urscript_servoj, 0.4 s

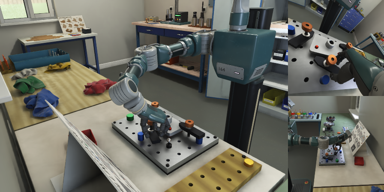R joints 86 10 -90 53 120 -104 -111, 542 12 26, -2 -5 -100, -93 37 0, 36, tips 15 21 124, 24 72 125, 6 72 125, -10 41 58, -22 41 52. Torso joints 594. Base. Camera 965 540 484, -54 -74 -41, -80 60 -4
servoj([1.4943, 0.1775, -1.5763, 0.9271, 2.0898, -1.8160, -1.9442])
rq_move(160)
set_thumb([0.015, 0.021, 0.124])
set_index([0.024, 0.072, 0.125])
set_middle([0.006, 0.072, 0.125])
set_ring([-0.010, 0.041, 0.058])
set_little([-0.022, 0.041, 0.052])
set_torso([0.594])
set_base([0.000, 0.000, 0.0000])

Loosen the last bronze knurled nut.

servoj([1.5942, 0.2309, -1.5291, 1.0125, 2.1758, -1.8228, -1.7638])
rq_move(164)
set_thumb([0.015, 0.022, 0.125])
set_index([0.024, 0.072, 0.126])
set_middle([0.006, 0.072, 0.126])
set_ring([-0.010, 0.040, 0.064])
set_little([-0.022, 0.040, 0.058])
set_base([0.000, 0.000, 0.0001])
